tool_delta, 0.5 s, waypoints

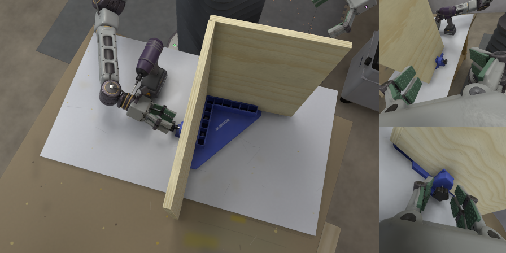R -78 1143 398, 89 28 -37, -19 -49 -85, 51. L 415 867 643, -77 59 -25, -28 3 96, 112. Camera 1207, 0 95 31, 100 0 0

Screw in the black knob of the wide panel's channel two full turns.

R500495516491500473460 L500500500500500500500
